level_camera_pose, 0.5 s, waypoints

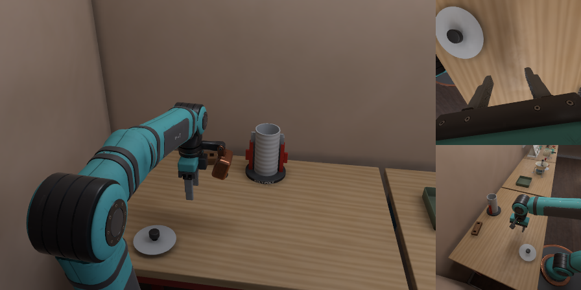R -79 760 1032, 0 100 0, 17 0 99, 60. Camera 883, 0 51 86, 100 1 0
R480690508500600500517500599060

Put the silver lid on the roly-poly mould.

R454705485500600500516500599060
